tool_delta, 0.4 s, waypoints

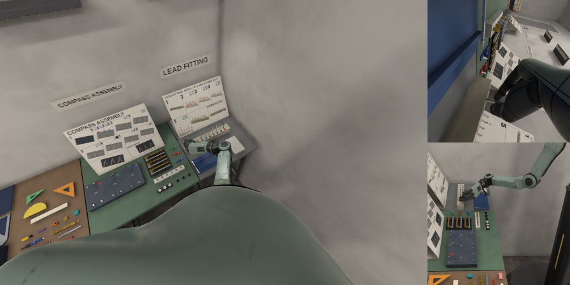R -158 822 549, -52 40 76, -85 -14 -51, 0, tips 19 42 149, 21 71 150, 8 52 89, -13 49 79. Base. Head 14 56. Camera 1689, 0 83 56, 100 0 0

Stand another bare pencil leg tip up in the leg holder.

R495500498502514501501t500500500i500500500m500500500r500500500 B500500500
